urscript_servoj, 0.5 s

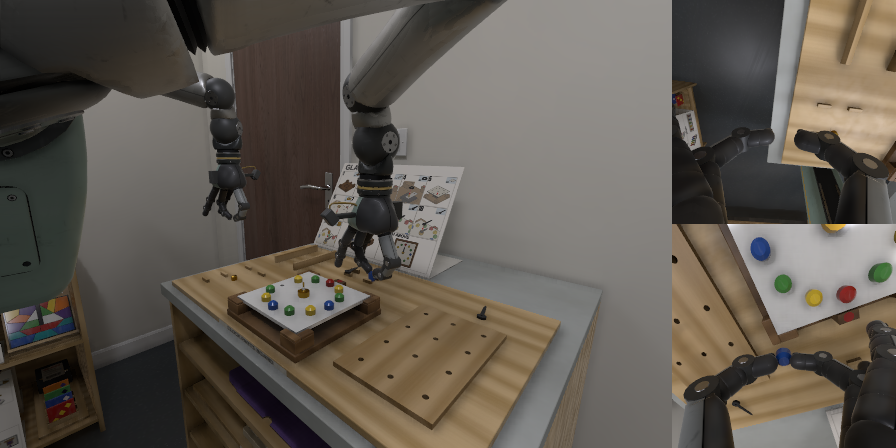R joints 112 25 -114 103 -71 15 93, 525 -115 85, 1 1 -100, 29 96 1, 11, tips 0 -15 129, 23 87 141, 0 13 130, -23 87 141. L joints 133 51 -135 113 -71 20 -121, 485 324 126, 0 -1 -100, 7 -100 1, 18, tips 0 19 129, 23 -103 129, 0 -17 130, -23 -102 129. Torso joints 706. Base. Camera 93 -452 303, 69 69 -22, 71 -71 0
servoj([1.9527, 0.4401, -1.9943, 1.7913, -1.2335, 0.2660, 1.6176]) # right
rq_move(233) # right
set_thumb([0.000, -0.015, 0.129]) # right
set_index([0.023, 0.087, 0.141]) # right
set_middle([0.000, 0.013, 0.130]) # right
set_ring([-0.023, 0.087, 0.141]) # right
servoj([2.3241, 0.8908, -2.3563, 1.9694, -1.2463, 0.3524, -2.1203]) # left
rq_move(219) # left
set_thumb([0.000, 0.019, 0.129]) # left
set_index([0.023, -0.103, 0.129]) # left
set_middle([0.000, -0.017, 0.130]) # left
set_ring([-0.023, -0.102, 0.129]) # left
set_torso([0.706])
set_base([0.000, 0.000, 0.0000])

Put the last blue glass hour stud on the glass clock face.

servoj([1.9153, 0.1913, -1.8647, 1.8696, -1.2499, 0.2487, 1.9998]) # right
rq_move(255) # right
set_thumb([0.000, -0.013, 0.128]) # right
set_index([0.023, 0.087, 0.140]) # right
set_middle([0.000, 0.010, 0.128]) # right
set_ring([-0.023, 0.086, 0.141]) # right
set_middle([0.000, -0.016, 0.130]) # left
set_ring([-0.023, -0.103, 0.129]) # left
